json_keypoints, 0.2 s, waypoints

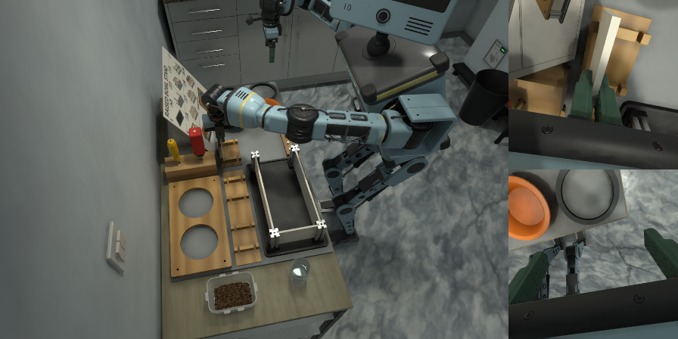R 415 -326 1054, 1 0 -100, 0 -100 0, 110. L 655 32 928, 1 0 -100, -100 -7 -1, 5. Base. Camera 600 867 1858, -5 -59 -81, -99 11 -2
{"right": {"points": [414.1, -326.8, 1173.8, 414.7, -261.3, 1054.1, 414.9, -391.3, 1053.5]}, "left": {"points": [653.6, 32.0, 1048.0, 642.0, 31.1, 927.9, 667.2, 33.0, 928.1]}, "base": [0.0, 0.0, 0.000]}

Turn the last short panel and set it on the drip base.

{"right": {"points": [413.9, -326.7, 1173.8, 414.5, -261.2, 1054.0, 414.8, -391.2, 1053.5]}, "left": {"points": [646.7, 35.4, 1096.6, 637.8, 34.3, 976.5, 657.8, 36.7, 976.7]}}
